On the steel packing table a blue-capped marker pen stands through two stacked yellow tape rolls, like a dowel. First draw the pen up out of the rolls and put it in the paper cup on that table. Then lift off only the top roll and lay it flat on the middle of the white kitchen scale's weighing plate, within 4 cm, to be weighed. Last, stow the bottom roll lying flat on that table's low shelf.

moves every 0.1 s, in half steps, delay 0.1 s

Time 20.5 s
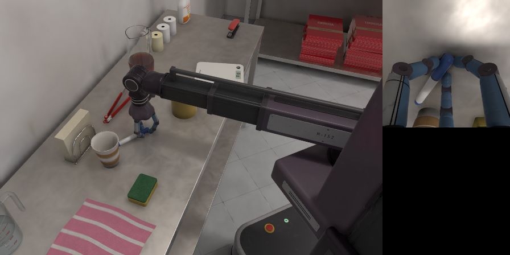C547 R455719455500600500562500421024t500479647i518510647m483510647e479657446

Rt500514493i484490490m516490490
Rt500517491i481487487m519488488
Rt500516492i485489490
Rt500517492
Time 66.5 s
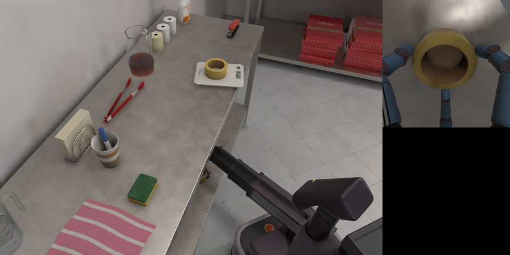C547 R511860509500600500482500402102t500438647i551528647m449528647e528799491

Rt500498500i504504500
Rt500501500
hold
hold
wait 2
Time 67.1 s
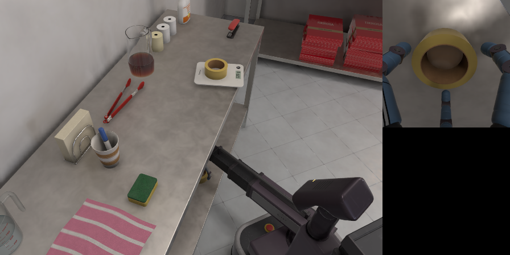C547 R511860509500600500482500402115t500434647i557533647m443532647e528799491

R500492500e500492500
R500480500e500480500
R500468500e500468500
R500468500e500468500
R500478500e502480501
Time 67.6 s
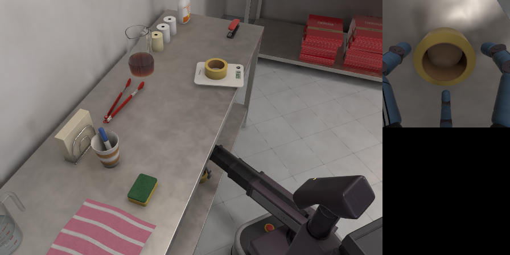C547 R511858509500600500482500402115t500434647i557533647m443532647e528796491

hold
hold
hold
R522500497
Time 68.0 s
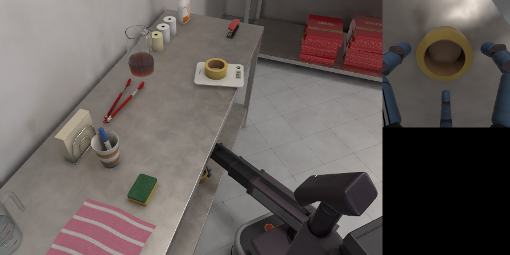C547 R511855509500600500482500402115t500434647i557533647m443532647e528793491

R546500494
R577500489
R599500487
R616500485
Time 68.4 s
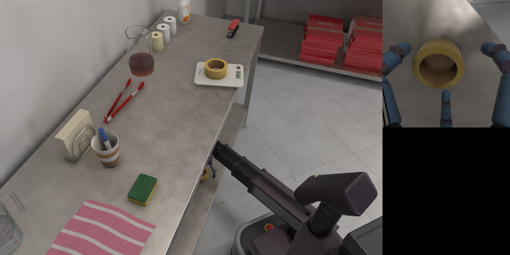C547 R520855508500600500482500402115t500434647i557533647m443532647e534793490

R627500484
R632500481
R632500481
R626500481
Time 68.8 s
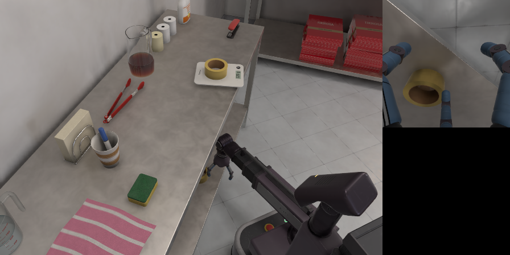C547 R543855505500600500482500402115t500434647i557533647m443532647e555793485

R616500485
R596500489
R572500491
R542500494
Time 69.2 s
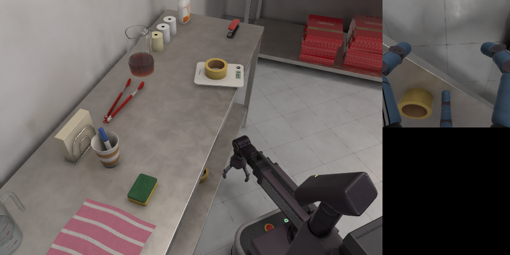C547 R562855502499600500482500402115t500434647i557533647m443532647e573793481

hold
R504500499
hold
hold
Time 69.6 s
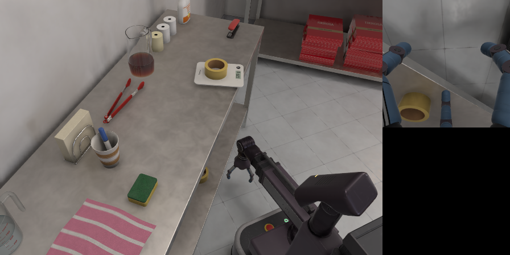C547 R566855502500600500482500402115t500434647i557533647m443532647e578793480

hold
hold
hold
hold
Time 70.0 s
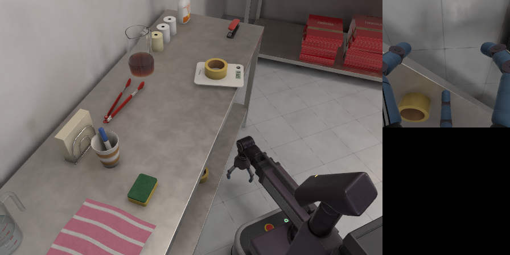C547 R566855502500600500482500402115t500434647i557533647m443532647e578793480

hold
